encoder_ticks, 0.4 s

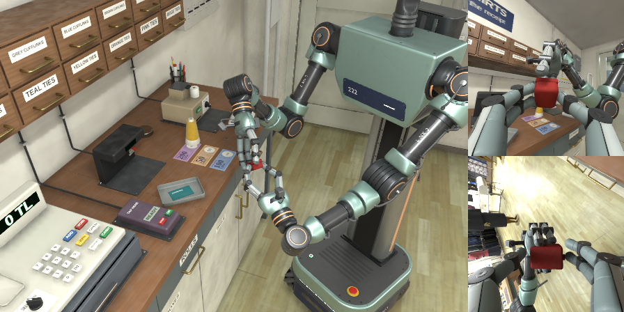R joints 24 4 115 -131 105 -46, 536 -94 987, 32 68 -66, -15 -65 -74, 60, tips 0 -39 145, 12 37 147, -12 38 147. L joints 33 -10 47 104 -97 -5, 533 -74 973, -18 -90 40, -98 21 3, 29, tips 0 23 145, 12 -23 146, -12 -23 146. Torso joints 658. Camera 1136 606 1688, -49 -64 -59, -79 61 -1
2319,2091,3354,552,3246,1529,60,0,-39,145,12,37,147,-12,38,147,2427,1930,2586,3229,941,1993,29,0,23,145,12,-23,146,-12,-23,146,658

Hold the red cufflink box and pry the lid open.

2338,2146,3335,656,3222,1557,61,0,-40,145,12,38,147,-12,39,147,2429,1924,2557,3262,930,1970,14,0,6,139,12,-10,142,-12,-10,142,658
